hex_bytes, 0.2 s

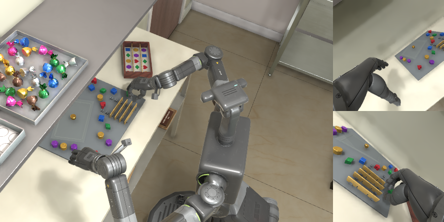R 36 1410 1210, -18 98 7, -94 -19 29, 13, tips 15 33 124, 24 61 126, 6 61 126, -10 40 66, -21 39 59. L -109 1228 715, -2 98 18, 83 11 -54, 96, tips 15 12 123, 21 -106 124, 4 -106 125, -13 -107 122, -28 -104 102. Base. Camera 1495, 11 77 62, 99 -13 0

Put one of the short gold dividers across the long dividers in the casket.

9BC78F87C7E17DD8B7DCE8008008008008008008008008008008008008008008007FB800801800800800000800800800800800800800800800800800800800800800800800800
